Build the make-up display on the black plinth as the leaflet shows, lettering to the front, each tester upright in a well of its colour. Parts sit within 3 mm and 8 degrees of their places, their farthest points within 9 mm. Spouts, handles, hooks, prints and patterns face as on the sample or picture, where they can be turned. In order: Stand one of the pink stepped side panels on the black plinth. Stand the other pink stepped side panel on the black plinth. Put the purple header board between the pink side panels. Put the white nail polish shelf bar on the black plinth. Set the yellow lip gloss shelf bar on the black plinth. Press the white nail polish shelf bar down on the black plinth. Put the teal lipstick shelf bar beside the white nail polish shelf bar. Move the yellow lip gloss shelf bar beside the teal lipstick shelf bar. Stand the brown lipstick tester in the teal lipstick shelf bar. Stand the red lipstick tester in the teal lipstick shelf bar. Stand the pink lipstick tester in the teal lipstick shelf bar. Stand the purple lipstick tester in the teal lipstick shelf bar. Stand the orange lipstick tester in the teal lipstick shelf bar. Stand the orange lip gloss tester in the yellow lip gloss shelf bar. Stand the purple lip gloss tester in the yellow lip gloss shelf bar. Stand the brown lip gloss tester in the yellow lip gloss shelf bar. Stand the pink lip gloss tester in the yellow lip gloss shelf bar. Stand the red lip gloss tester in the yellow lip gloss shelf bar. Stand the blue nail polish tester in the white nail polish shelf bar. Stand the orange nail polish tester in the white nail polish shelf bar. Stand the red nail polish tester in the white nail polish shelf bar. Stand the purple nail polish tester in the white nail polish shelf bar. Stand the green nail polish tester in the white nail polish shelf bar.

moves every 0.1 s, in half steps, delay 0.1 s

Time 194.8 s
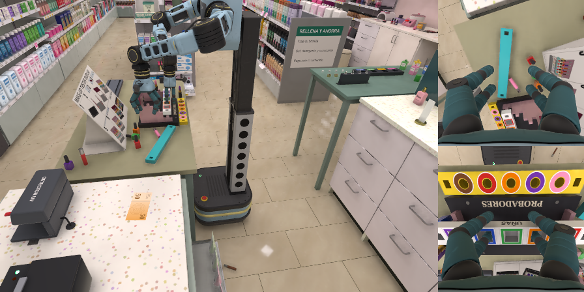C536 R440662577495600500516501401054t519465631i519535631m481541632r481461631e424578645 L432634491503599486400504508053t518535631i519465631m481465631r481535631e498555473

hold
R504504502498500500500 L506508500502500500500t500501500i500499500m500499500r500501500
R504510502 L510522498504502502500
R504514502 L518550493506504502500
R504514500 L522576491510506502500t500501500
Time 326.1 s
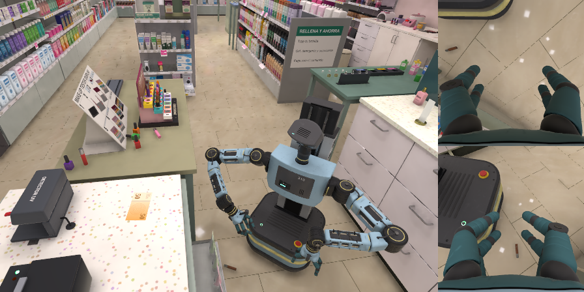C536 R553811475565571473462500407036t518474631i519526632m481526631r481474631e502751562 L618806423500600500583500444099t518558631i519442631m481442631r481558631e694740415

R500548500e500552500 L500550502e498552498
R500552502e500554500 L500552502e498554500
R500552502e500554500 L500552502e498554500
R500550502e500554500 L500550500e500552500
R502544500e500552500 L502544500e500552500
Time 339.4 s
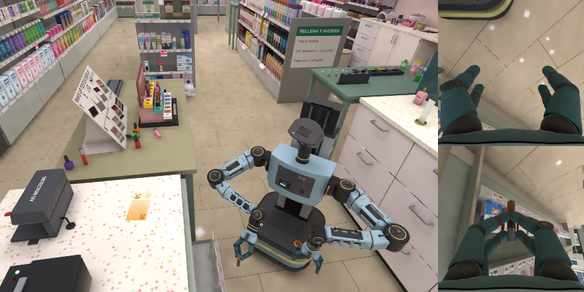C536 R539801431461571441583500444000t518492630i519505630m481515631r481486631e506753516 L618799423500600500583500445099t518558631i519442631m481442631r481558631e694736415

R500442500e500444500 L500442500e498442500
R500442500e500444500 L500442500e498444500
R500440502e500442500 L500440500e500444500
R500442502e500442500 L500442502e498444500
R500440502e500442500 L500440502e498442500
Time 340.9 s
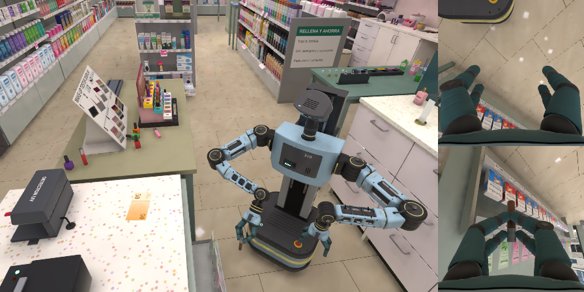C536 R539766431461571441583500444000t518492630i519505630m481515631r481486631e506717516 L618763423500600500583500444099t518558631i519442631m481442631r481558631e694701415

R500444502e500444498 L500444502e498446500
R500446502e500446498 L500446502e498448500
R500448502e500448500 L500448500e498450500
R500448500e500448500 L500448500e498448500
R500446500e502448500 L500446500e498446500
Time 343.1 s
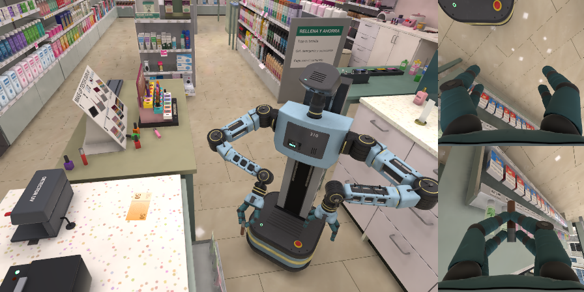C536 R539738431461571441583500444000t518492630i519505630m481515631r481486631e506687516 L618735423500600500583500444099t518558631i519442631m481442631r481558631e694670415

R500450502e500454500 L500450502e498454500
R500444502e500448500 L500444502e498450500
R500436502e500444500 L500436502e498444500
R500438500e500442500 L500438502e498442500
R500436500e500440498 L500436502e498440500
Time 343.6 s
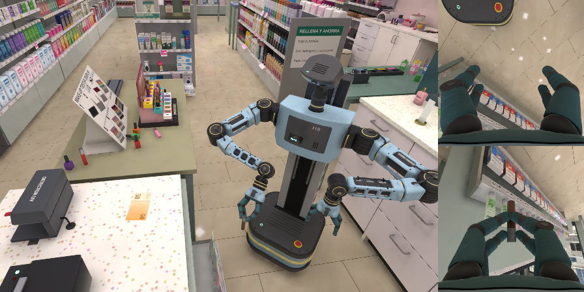C536 R539728431461571441583500444000t518492630i519505630m481515631r481486631e506677516 L618725423500600500583500444099t518558631i519442631m481442631r481558631e694661415

R500442502e500442498 L500442502e498444500
R500444502e500446500 L500444502e498446500
R500446502e500446500 L500444502e498446500
R500444502e500446500 L500444502e498444500
R500442502e500444500 L500442502e498444500
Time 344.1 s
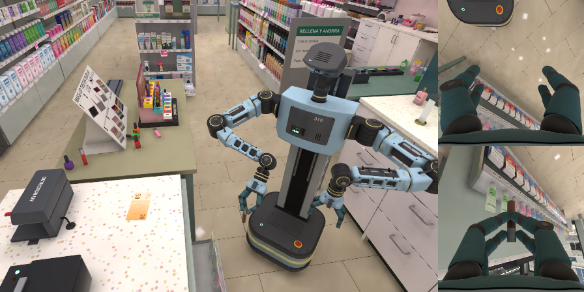C536 R539716431461571441583500444000t518492630i519505630m481515631r481486631e506666516 L618713423500600500583500444099t518558631i519442631m481442631r481558631e694649415

R500440502e500444500 L500442502e498444500
R500444502e500444500 L500444502e498444500
R500442502e500444498 L500442502e498444500
R500448502e500448498 L500448502e498448500
R502448502e500450498 L500448502e498450500
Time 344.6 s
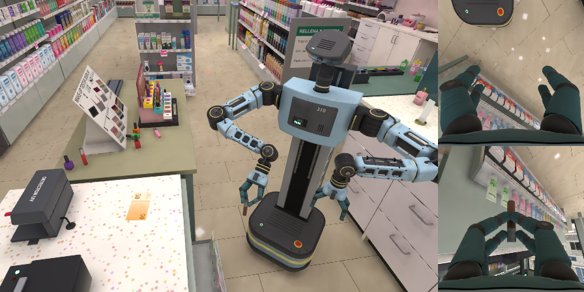C536 R539704431461571441583500444000t518492630i519505630m481515631r481486631e506654516 L618701423500600500583500444099t518558631i519442631m481442631r481558631e694638415

R502448502e500452500 L502448502e498452500
R500450502e502450500 L502450502e498452500
R500446502e500446500 L500446502e498448500
R500446502e500446500 L500446502e498446498
R500446502e500446500 L500446502e498446498
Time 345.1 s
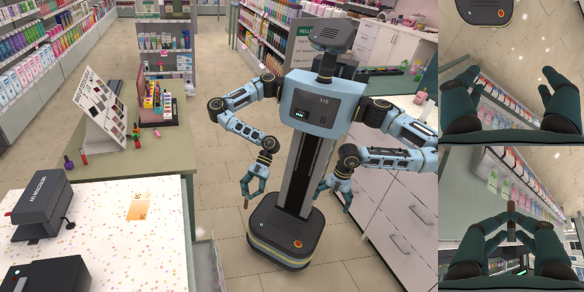C536 R539694431461571441583500444000t518492630i519505630m481515631r481486631e506644516 L618691423500600500583500444099t518558631i519442631m481442631r481558631e694627415

R500446502e500446500 L500446502e498446498
R500446502e500446500 L500446502e498446500
R500442502e500444500 L500442502e498446498
R500444502e500446500 L500444502e498446500
R500444502e500446500 L500444502e498446500
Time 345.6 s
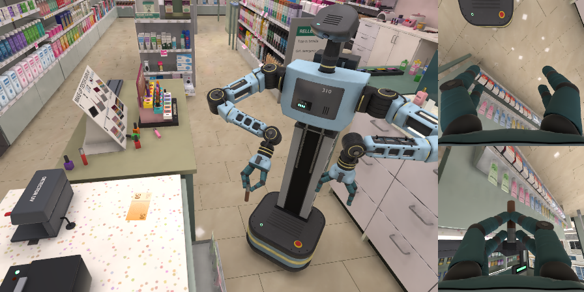C536 R539683431461571441583500444000t518492630i519505630m481515631r481486631e506633516 L618680423500600500583500445099t518558631i519442631m481442631r481558631e694616415

R500444502e500446500 L500444502e498444500
R500442502e500444500 L500442502e498444500
R500440502e500442500 L502440502e498442500
R500440502e500442498 L502440502e498442500
R500444502e500446498 L502446502e498446498
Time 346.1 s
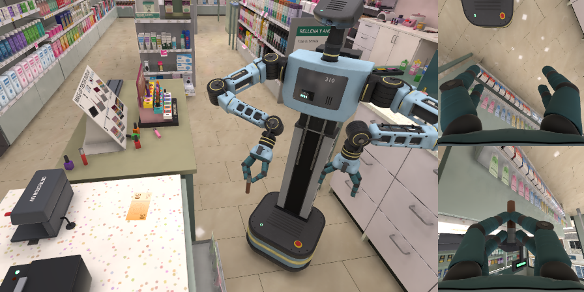C536 R539671431461571441583500444000t518492630i519505630m481515631r481486631e506621516 L618668423500600500583500444099t518558631i519442631m481442631r481558631e694605415

R500450502e500450498 L500450502e498452498
R500452502e500454500 L500452502e498454498
R500454502e502454500 L500454502e496454498
R500450502e502450500 L500450502e498450498
R502444504e500446500 L500444502e498446498
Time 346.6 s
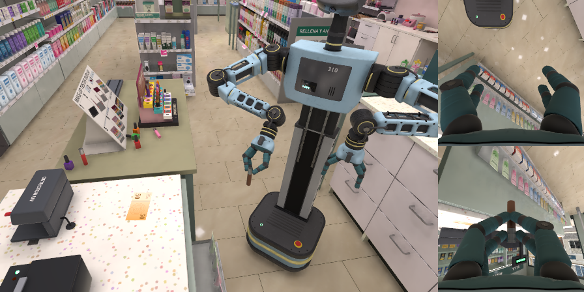C536 R539661431461571441583500444000t518492630i519505630m481515631r481486631e506611516 L618658423500600500583500444099t518558631i519442631m481442631r481558631e694594415

R502446504e500446500 L500446502e498448498
R500446502e500446500 L500446504e498448498
R500446502e500446500 L500446504e498448498
R500444502e500446500 L500444502e498446498
R500446502e500448500 L500448502e498448498
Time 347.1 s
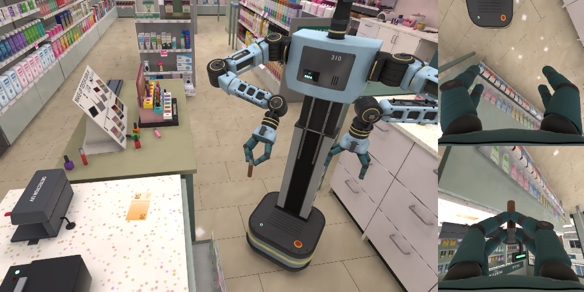C536 R539650431461571441583500444000t518492630i519505630m481515631r481486631e506600516 L618647423500600500583500445099t518558631i519442631m481442631r481558631e694584415

R500452502e502450500 L500452502e498450498
R500460502e502452500 L500460502e496452498
R500468502e502462500 L500468502e496462498
R502478504e500474500 L502478502e498474498
R502486504 L502486502
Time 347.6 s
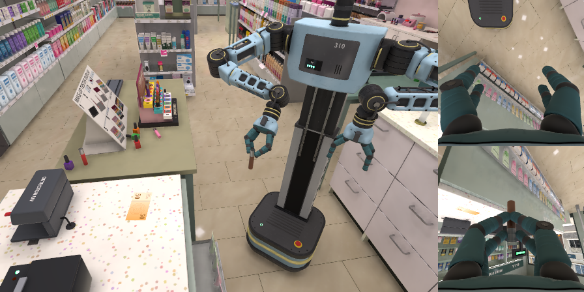C536 R539641430461571441583500444000t518492630i519505630m481515631r481486631e506590516 L618638423500600500583500445099t518558631i519442631m481442631r481558631e694574415

hold
L500494504
hold
hold
L500498502
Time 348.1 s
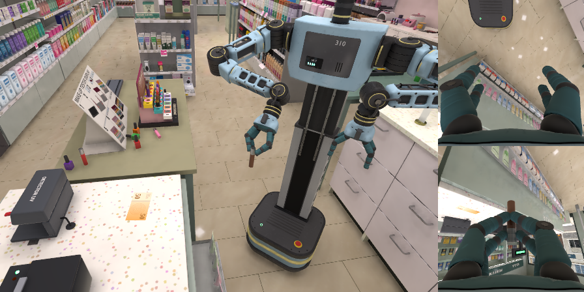C536 R539640431461571441583500444000t518492630i519505630m481515631r481486631e506589516 L618637423500600500583500444099t518558631i519442631m481442631r481558631e694572415

R500498502
R500496502 L500496502
R500484502e500486500 L500486502e498486498
R500468502e500470500 L500468502e498470498
R500450502e500454500 L500450502e498456500
R500440504e500446500 L500440504e498446500
R500442504e500444500 L502442504e498444500
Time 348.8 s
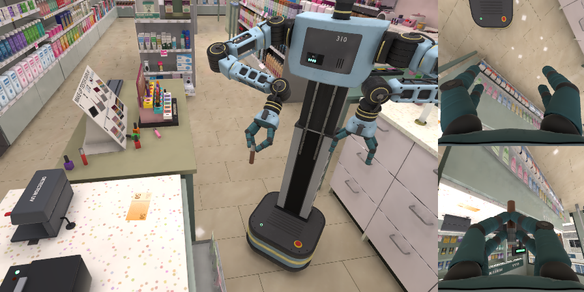C536 R539634430461571441583500444000t518492630i519505630m481515631r481486631e506585516 L618631423500600500583500444099t518558631i519442631m481442631r481558631e694568415

R500452504e502448500 L502452504e498448498
hold
R500486502 L500486502
hold
hold
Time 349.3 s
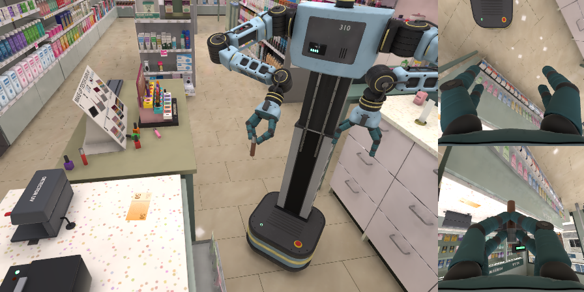C536 R539627431461571442583500444000t518492630i519505630m481515631r481486631e507576516 L618624423500600500583500444099t518558631i519442631m481442631r481558631e694559415

hold
hold
R502482506 L498494504500506500500t500489500i500512500m500511500r500488500
R504464508 L496490506500512500500
R504436510 L490482508500524500500t500489500i500512500m500511500r500488500
R506418512 L486476510500534500500t500489500i500512500m500511500r500489500
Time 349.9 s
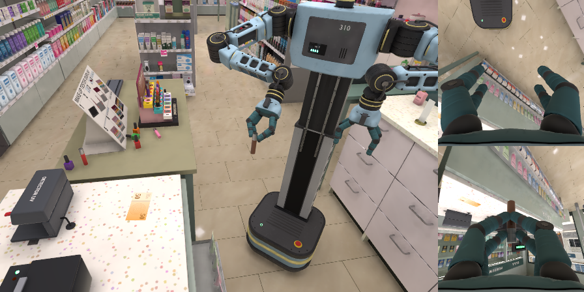C536 R539622431461571441583500444000t518492630i519505630m481515631r481486631e506574516 L618623423500600500580500440079t518548631i519453631m481452631r481548631e693559414

R504420512 L484472513500540500500t500499500i500502500m500501500r500499500
R504436512500498502500 L482470513500544500500t500496500i500508500m500507500r500493500
R504460508 L482468513500546500500t500496500i500504500m500504500r500496500
L482468513500548500500t500496500
R502492504500500500500 L482470513500546500500t500496500m500504500r500497500
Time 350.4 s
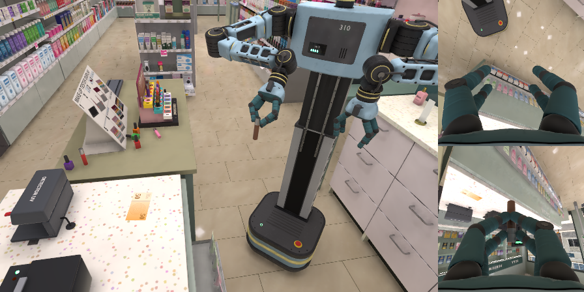C536 R540611433461571441583500445000t518492630i519505630m481515631r481486631e505570516 L614617425500600500558500418063t518540631i519461631m481459631r481540631e689558413

L484472513500544500500t500496499i500509499m500508499r500492499
L486476510500534500500t500498500i500501500m500502500r500498500
L490482510500526500500t500495499i500508499m500508499r500492499
Lt500501500i500497500m500498500r500502500
Li500497500
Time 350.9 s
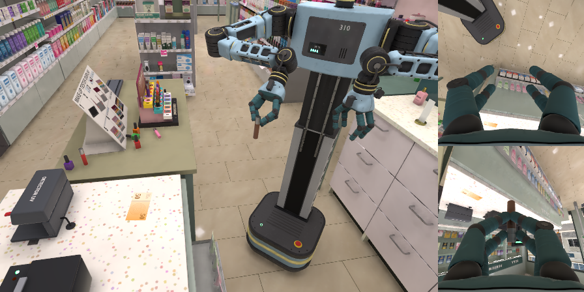C536 R540610433461571441583500445000t518492630i519505630m481515631r481486631e505570516 L611613427500600500538500407053t518536631i519466631m481465631r481534631e687557412

hold
L500498502
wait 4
R500498504
L500498504
hold
hold
hold
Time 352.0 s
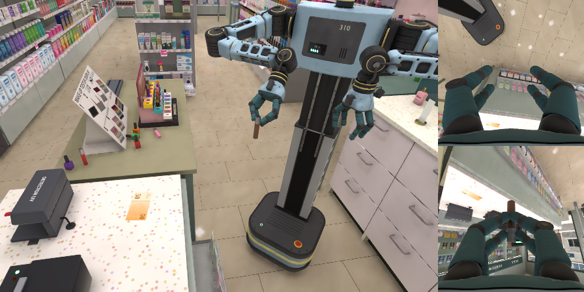C536 R540610433461571441583500445000t518492630i519505630m481515631r481486631e505570516 L611613427500600500536500407059t518538631i519463631m481462631r481537631e686556411

hold
B502497495
B505491486
B508485476
B511479466
B513473456
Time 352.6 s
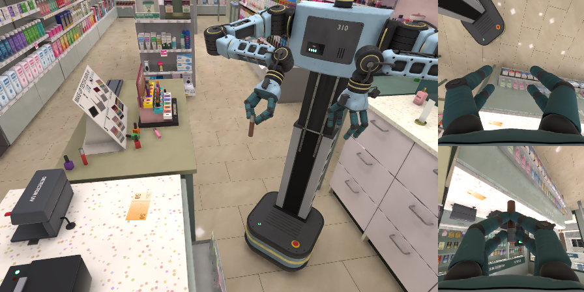C536 R534610436458571443581501442000t518492630i519505630m481515631r481486631e500570521 L605613428499600501533501406059t518538631i519463631m481462631r481537631e678556410

B516467448
B518463441
R502498506 B520459435
B521455429
B522452424
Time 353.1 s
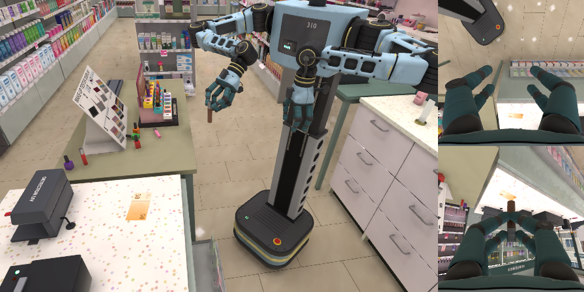C536 R498610460448571452568500427000t518492630i519505630m481515631r481486631e483570550 L565613438500600501513501401059t518538631i519463631m481462631r481537631e634556405

B523450421
B524449419
B524449419
B523449420
B523451422
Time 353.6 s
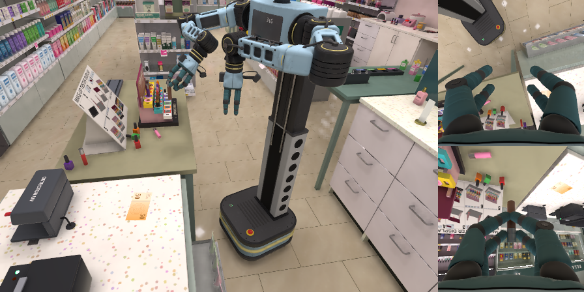C536 R456611507436571469543500410000t518492630i519505630m481515631r481486631e468570597 L514613466500600500484500401059t518538631i519463631m481462631r481537631e570556414

B522453425
B521456429
B519459435
B518464442
B515469450
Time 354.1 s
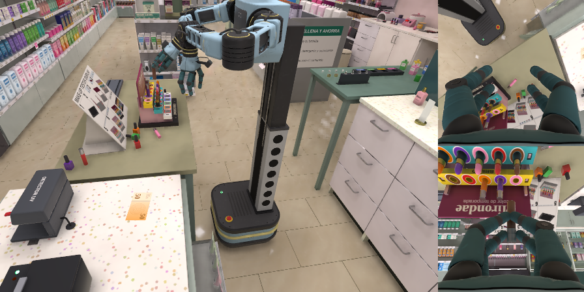C536 R431610560431571488517500402000t518492630i519505630m481515631r481486631e467570643 L475613504501600500458500409059t518538631i519463631m481462631r481537631e516556439

B513474459
B510480468
B508486477
B504492487
hold
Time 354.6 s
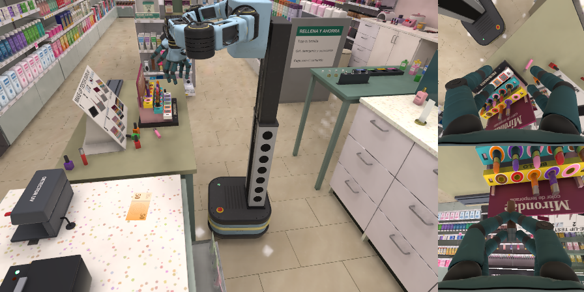C536 R424610590429571498503500400000t518492630i519505630m481515631r481486631e471570666 L460613529500600500445500416059t518538631i519463631m481462631r481537631e491556458

hold
hold
hold
hold
hold
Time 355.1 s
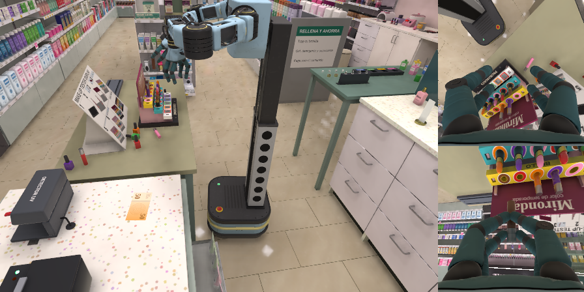C536 R424610590429571499502500400000t518492630i519505630m481515631r481486631e472570668 L460613529500600500445500417059t518538631i519463631m481462631r481537631e490556459

hold
hold
hold
hold
hold
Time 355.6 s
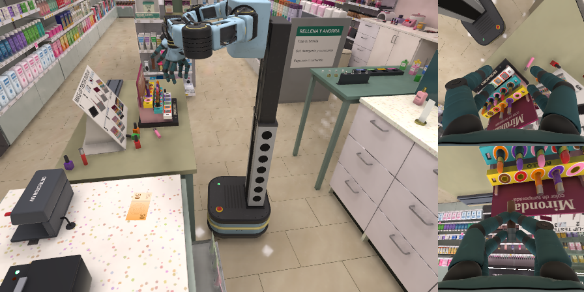C536 R424610591429571499502500400000t518492630i519505630m481515631r481486631e472570668 L460613529500600500444500417059t518538631i519463631m481462631r481537631e489556459

hold
R496498504500498500500 L492500510500506500500t500504500i500495500m500495500r500505500
R488502508500494500500 L483502521500514500500t500515500i500484500m500485500r500516500
R476530515500490500500 L467506537500526500500i500485500m500485500
R469566521498486500500 L452508552500536500500
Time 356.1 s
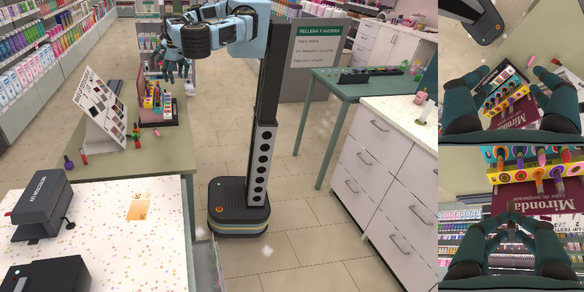C536 R422611592430571497505500400000t518492630i519505630m481515631r481486631e472570669 L457613532501600500439501421081t518549631i519452631m481452631r481548631e486557461

R463596525498482500500 L440510564500544502500
R463604525498482500500 L434512570500548502500
R473592521500484500500 L434512572500550502500
R484570515500488500500 L434512572500552502500
R494542506 L436510570502550502500
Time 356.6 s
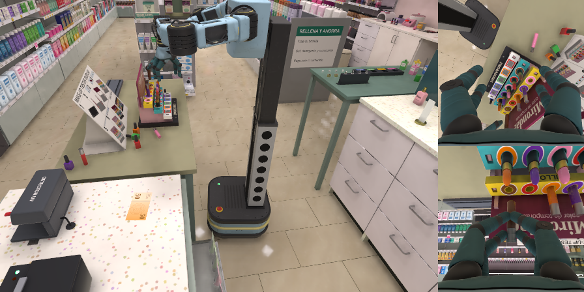C536 R415629596431571490515500401000t518492630i519505630m481515631r481486631e477575673 L445615544501600500419501442089t518553631i519447631m481447631r481553631e476558472

L440510564502548502500
L450508554502538504500
L463506539500530504500
L479502523
L492500510
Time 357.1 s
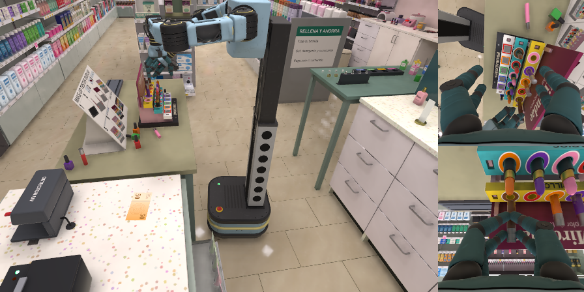C536 R414632596431571488517500401000t518492630i519505630m481515631r481486631e478576673 L434617555500600500406500467089t518553631i519447631m481447631r481553631e468559486

hold
hold
hold
hold
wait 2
L502500498
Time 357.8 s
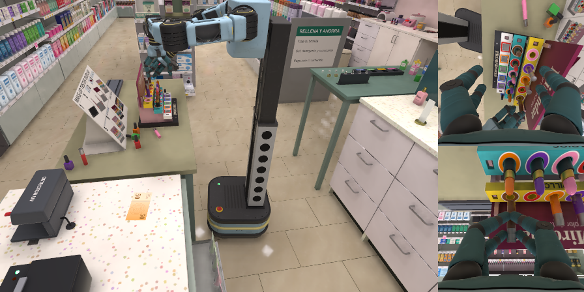C536 R414632596431571488517500401000t518492630i519505630m481515631r481486631e478576673 L433617556499600500405499469089t518553631i519447631m481447631r481553631e467559488

R502498498
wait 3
R502502500
R502506500500498500500
R502510500
R500512500
R500512498500498500500
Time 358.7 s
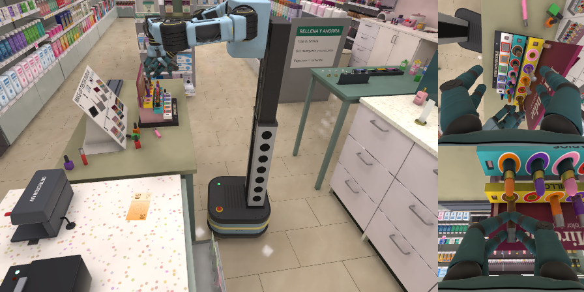C536 R414633596431571488517500402000t518492630i519505630m481515631r481486631e478577673 L433618556499600500405499469089t518553631i519447631m481447631r481553631e467559487

R502512498
R502514498
R502514500
R502514500
R502498500
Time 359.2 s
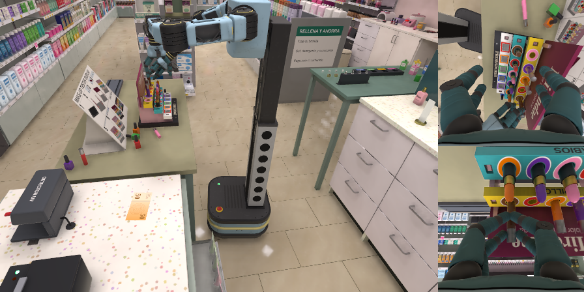C536 R414636596431571487518500402000t518492630i519505630m481515631r481486631e478578673 L433618556499600500405499469089t518553631i519447631m481447631r481553631e467559487

hold
hold
hold
hold
hold
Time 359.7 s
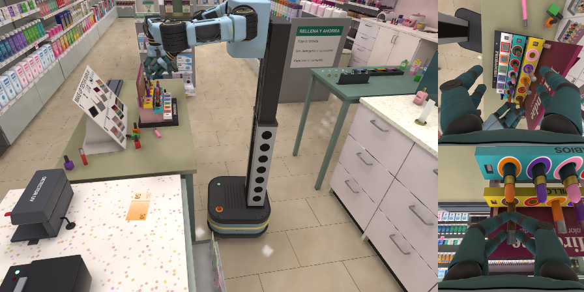C536 R414636596431571487518500402000t518492630i519505630m481515631r481486631e478578673 L433618556499600500405499469089t518553631i519447631m481447631r481553631e467559487

hold
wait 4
R504496500
R506494500
R506494502
R506496504
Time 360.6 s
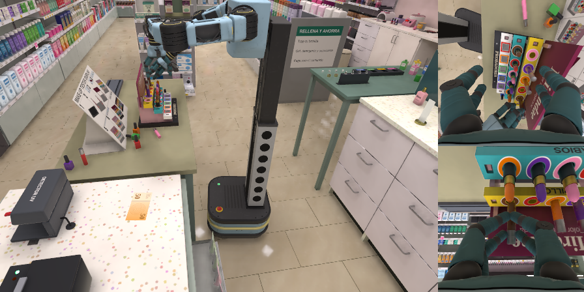C536 R414636596431571487518500402000t518492630i519505630m481515631r481486631e478578673 L433618556499600500405499469089t518553631i519447631m481447631r481553631e467559487

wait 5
R502498500
hold
hold
hold
R502500502
R502502502
R502506502
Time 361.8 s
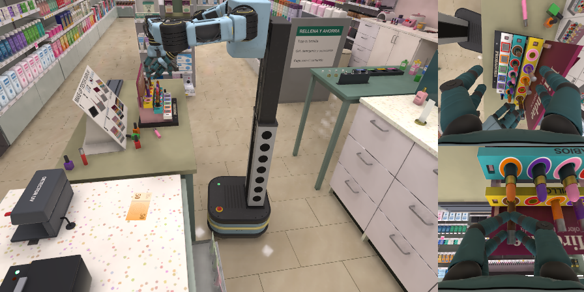C536 R414635597431571487518500402000t518492630i519505630m481515631r481486631e478577673 L433618556499600500405499469089t518553631i519447631m481447631r481553631e467559487

R502510502
R502512500
R502514500
R504512498
R504512498
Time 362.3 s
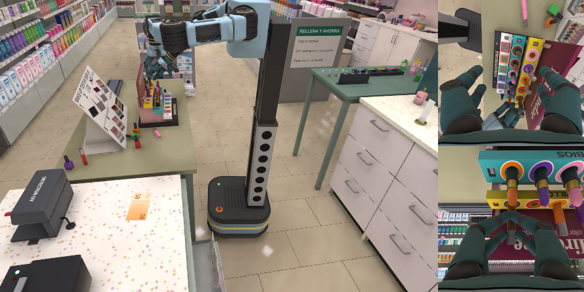C536 R414637597431571487518500402000t518492630i519505630m481515631r481486631e479578673 L433618556499600500405499469089t518553631i519447631m481447631r481553631e467559487

R502512498
R502512500
hold
hold
hold
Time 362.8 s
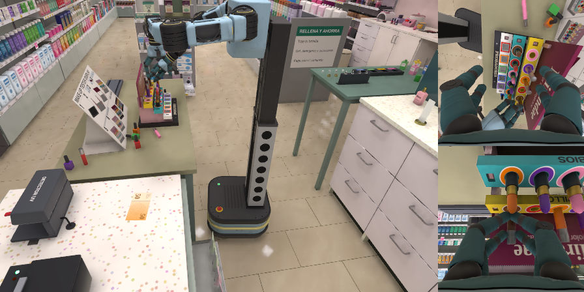C536 R414640597431571487518500402000t518492630i519505630m481515631r481486631e479580673 L433618556499600500405499469089t518553631i519447631m481447631r481553631e467559487

hold
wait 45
Rt500501500i500498499m500496499r500504499 L512490496t500489500i500511500m500511500r500489500
R502496500t500496500i500504500m500499499r500500499 L520486491500498500500t500488500i500512500m500512500r500488500
Rt500490501i500511501m500503500r500496500 L523502473500496500500t500488500i500512500m500512500r500488500
Rt500488500i500514500m500505500r500494500 L518526455500494500500t500488500i500512500m500511500r500488500
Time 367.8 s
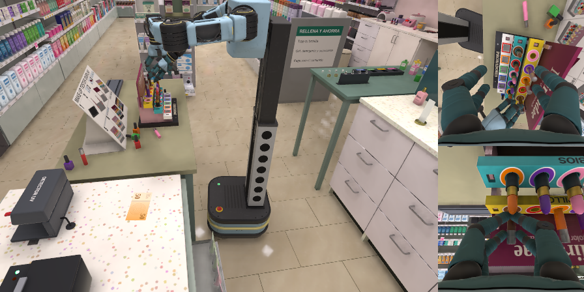C536 R414640597431571487518500402000t518491630i519507630m481515631r481485631e479580673 L435616555499600500405499468071t518543631i519456631m481456631r481544631e468559487

Rt500491501i500511501m500505501r500494501 L510556438500492500500t500488500i500512500m500512500r500488500
R502496498t500496500r500497500 L502576428500490500500t500488500i500512500m500512500r500488500
R502484498i500503500m500501500 L495588422500490500500t500488500i500512500m500512500r500488500
R504470498498502500500t500497500i500504500m500503500r500497500 L491592422500490500500t500495500i500507500m500510500r500490500
R508454496490506496500i500504500 L491594422500490500500t500495500i500505500m500506500r500495500
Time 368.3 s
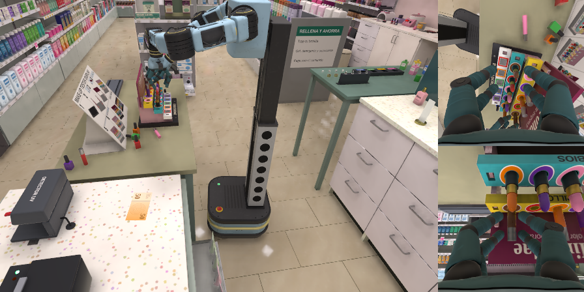C536 R414639597431571487518500402023t518480631i519519631m481520631r481480631e479579673 L435629543500600500407500463038t518526631i519472631m481471631r481529631e473564478

R514448492482510491500t500497500 L491594422500490500500t500499500m500502500
R524454485471516485500 L493596422500490500500t500494499i500508498m500507498r500494498e527528475
R533466477465522483500m500501500 L493598424500490502500t500499500i500501500m500501500r500499500e523528481
R539482471461524479500 L492600430500490502500t500495499i500508498m500509498r500492498e520528487
R543492466461526479500 L494604438500490502500t500502501i500499501m500499501r500501501
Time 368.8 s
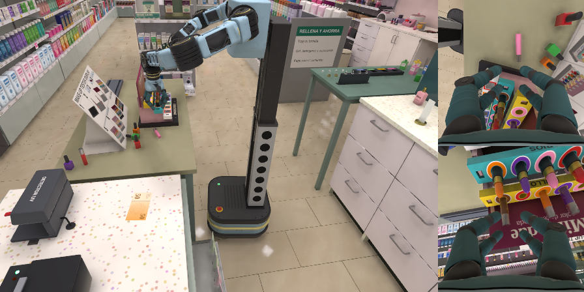C536 R418630594435574482508483402030t518477631i519523631m481523631r481478631e480577675 L433649527500600500410500456028t518522631i519477631m481478631r481523630e479570471

R545498464461526477500 L494602450498490502500
R547502464463526477500 L497596466498492502500r500503501
R547504464463526475500 L499578480500494502500t500501500m500498500
R547506466463526475500e506518494 L502558492500496500500
R547506466463526473500 L502534498
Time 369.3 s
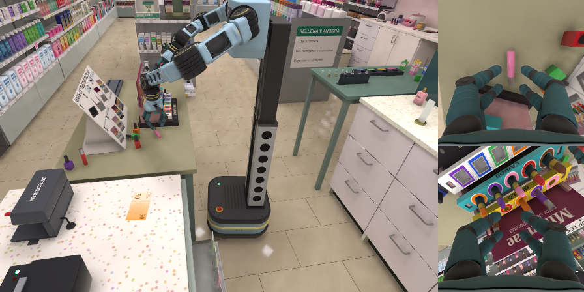C536 R427630586443578473485458411030t518477631i519523631m481523631r481478631e481581674 L432669518500600500413500451030t518523632i519477631m481477631r481523631e481577472

R547506466465526473500
R547508466465528473500
R545508464467528473500
R545508464467528471500 L502498500
R545506464467528471500
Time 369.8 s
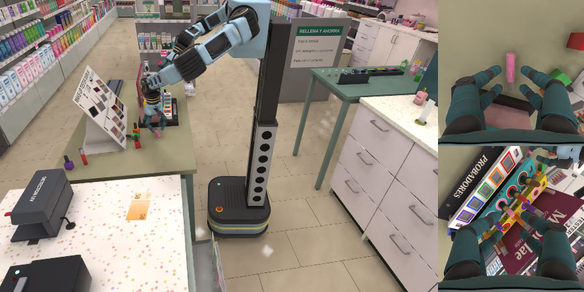C536 R436632579452580463459443429030t518477631i519523631m481523631r481478631e483586673 L432672518500600500413500450030t518523631i519477631m481477631r481523631e481579473

R547508466467528469500
R547508466469528469500
R547508466471526469500
R545506466471526469500
R547506466471526467500
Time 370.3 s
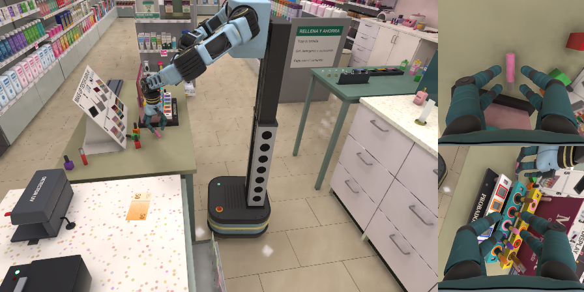C536 R445634572461580454435441452030t518477631i519523631m481523631r481478631e486592671 L432672518500600500413500450030t518523631i519477631m481477631r481523631e481579473

R547508466471528465500
R547508466473528465500
R545508464473528465500
R545508464475526465500e518526485
R545512466475526465500e518526485
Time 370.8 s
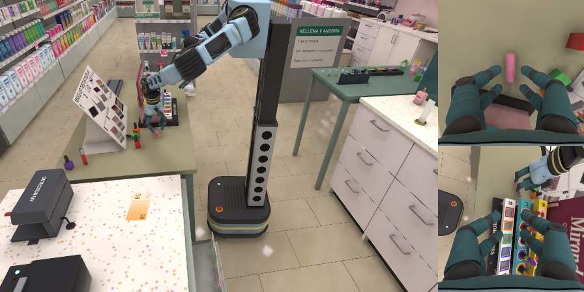C536 R455635564471578445414453478030t518477631i519523631m481523631r481478631e490598668 L432672518500600500413500450030t518523631i519477631m481477631r481523631e481579473

R545514466477526463500
R545516468477526463500
R543520468477526461500
R541524471477526461500
R537530475479524461500
